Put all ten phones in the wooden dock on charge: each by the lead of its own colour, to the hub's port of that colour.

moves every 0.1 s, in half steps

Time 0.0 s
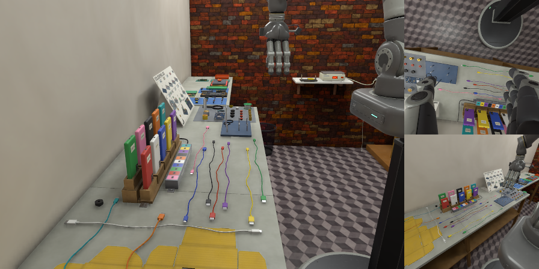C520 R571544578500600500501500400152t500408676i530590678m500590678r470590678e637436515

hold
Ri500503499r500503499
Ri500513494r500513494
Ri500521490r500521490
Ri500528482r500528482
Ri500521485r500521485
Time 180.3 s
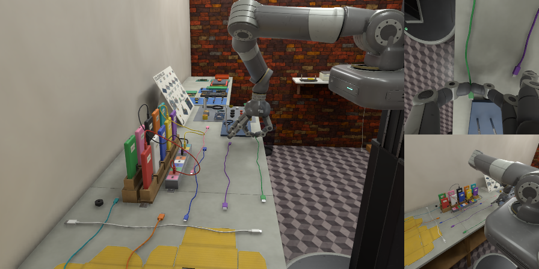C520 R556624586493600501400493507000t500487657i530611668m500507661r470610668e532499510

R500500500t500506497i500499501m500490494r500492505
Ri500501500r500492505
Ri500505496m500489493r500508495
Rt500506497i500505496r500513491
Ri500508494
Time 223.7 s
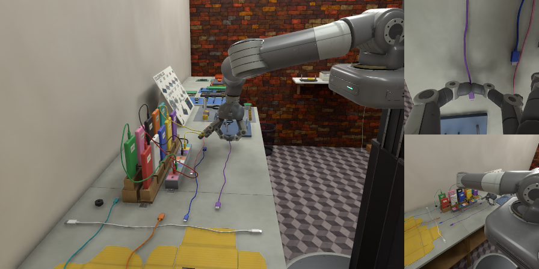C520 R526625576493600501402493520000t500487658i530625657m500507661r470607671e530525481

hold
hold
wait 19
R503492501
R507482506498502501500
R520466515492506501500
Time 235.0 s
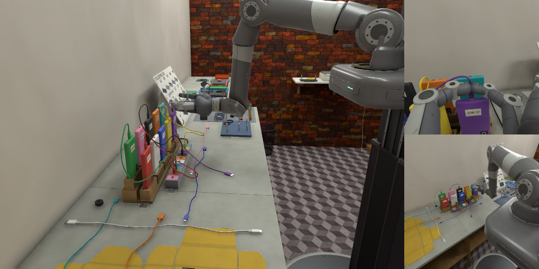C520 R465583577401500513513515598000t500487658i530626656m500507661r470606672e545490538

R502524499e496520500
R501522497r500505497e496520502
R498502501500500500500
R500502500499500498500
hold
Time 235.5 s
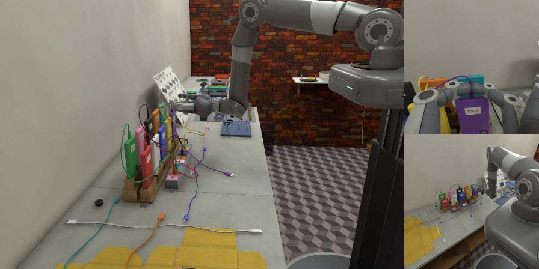C520 R465584577401500513513515598000t500487658i530626656m500507661r470609670e545490538

R504502498
hold
hold
Rt500499500i500499501m500502499r500515488
R502502499498500501500t500493500m500511499
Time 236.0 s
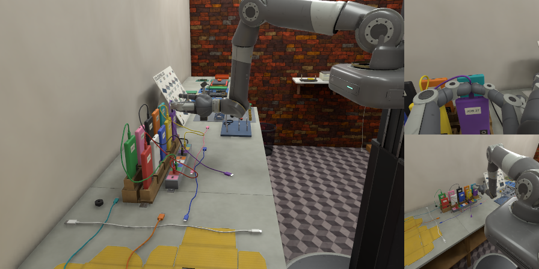C520 R465584577401500513513515598000t500487658i530626656m500508660r470615665e545490538

Rt500491500m500513499r500513489
Rt500493500m500512499r500505495
R500498500t500497500m500503500r500502498
Rr500504496
Rt500501500m500497501r500503497
Rr500505496
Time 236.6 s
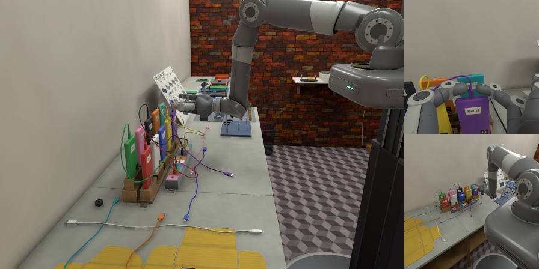C520 R465584577401500513513516598014t500480658i530625656m500518660r470621661e545490538

R502498499r500503497
R510494498
R521492498r500504496
R536490493499500498500r500503497
R552488489499502494500
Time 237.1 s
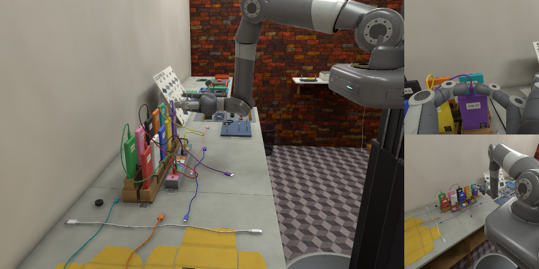C520 R471582576401501514514516598013t500481658i530625657m500517660r470620661e547487539

R568490475498506486500e508450488
R577496462497508477500r500503497e502438469
R582510447497512467500e493428444
R582522437494516455500r500503497e489422418
R577530425490516448500r500503497e487418394
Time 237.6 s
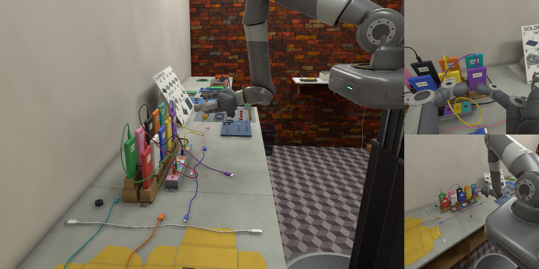C520 R493585563408532524529514595013t500481658i530625657m500517660r470618663e547469528

R570534420488516446500r500506494e491422384
R560536422486516447500e502428384
R550536424486514447500e512434390
R541536423487512449500e519442403
R534536422485510450500e519452413
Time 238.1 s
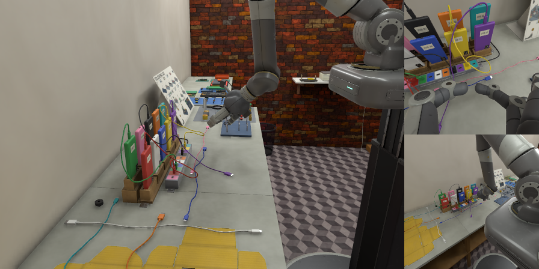C520 R508596542437572527546508588013t500481658i530625657m500517660r470619662e548451500

R528538423483510451500e520464424
R520536426483510451500e517474449
R516538426482508453500e513482479
R515540424482508453500
R514542422479510452500
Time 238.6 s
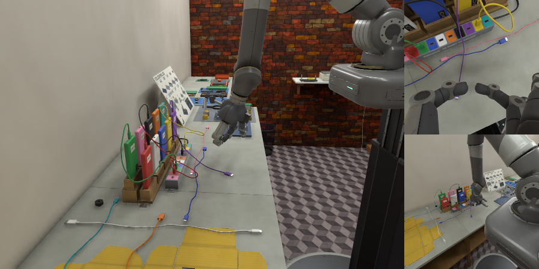C520 R515607521476596517556500583013t500481658i530625657m500517660r470619662e551446489

R511542424479510452500
R507542436481508460500
R505540450485506470500
R503530471490502482500
R501520487495500493500
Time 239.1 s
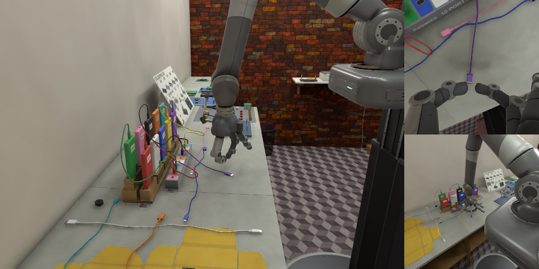C520 R518617507503600505559494580013t500481658i530625657m500517660r470619662e546454498

hold
R500502500
hold
hold
R498508501499500498500
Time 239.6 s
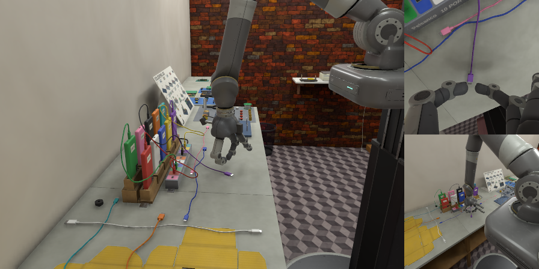C520 R518618507504600505559494580013t500481658i530625657m500517660r470619662e545455499

R495520504
R491532508
R490540511502500499500
R491540508
R493534505
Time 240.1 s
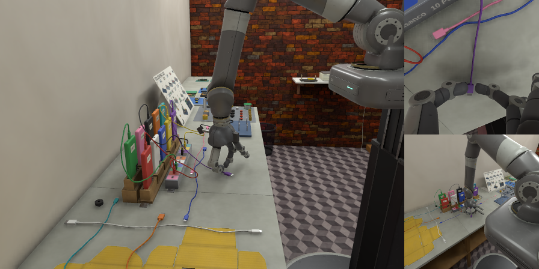C520 R515627509505600505559493580013t500481658i530625657m500517660r470619662e540463500

R497526503
R501520502
R500514500
R499508498
R500506500
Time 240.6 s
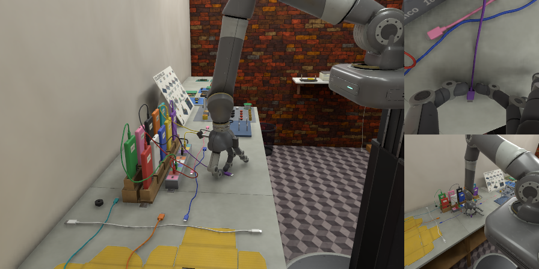C520 R515631509505600505559493580011t500482656i530625657m500517660r470619662e538467500

hold
Rt500499502
Rt500498503
Rt500502502m500496500
Rt500503502m500495500
Rm500495500
Rt500503501m500495500
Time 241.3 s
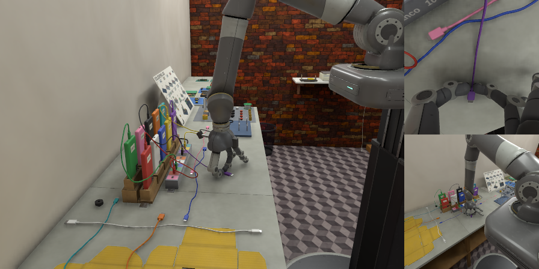C520 R515631509504600505559493580004t500485657i530625657m500512660r470619662e538467500

Rt500503501m500495500
Rm500495500
Rt500503501
Rt500503501m500499500
Rt500501499i500499501m500495497r500505495
